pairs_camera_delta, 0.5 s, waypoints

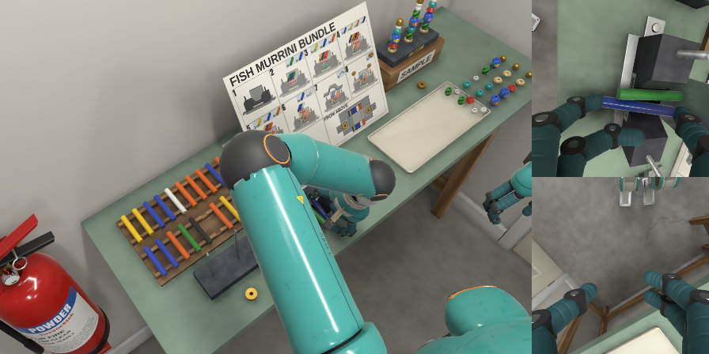R 472 67 885, 0 57 82, -99 9 -6, 50, tips 0 -34 146, 12 33 147, -12 33 147. L 148 88 1032, -19 35 91, -68 -72 14, 55, tips 0 67 147, 12 -25 147, -12 15 123. Base. Camera 933, 0 -57 -82

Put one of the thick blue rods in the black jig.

R: position x=+0 y=+0 z=+0 grip=+1 thumb thumb_x=+0 thumb_y=+0 thumb_z=+0 index index_x=+0 index_y=+0 index_z=+0 middle middle_x=+0 middle_y=+0 middle_z=+0 | L: position x=+0 y=+1 z=+1 rotation rx=-0.1 ry=+0.1 rz=+0.0 grip=+1 thumb thumb_x=+0 thumb_y=-5 thumb_z=+2 index index_x=+0 index_y=-8 index_z=-1 middle middle_x=+0 middle_y=+0 middle_z=+0
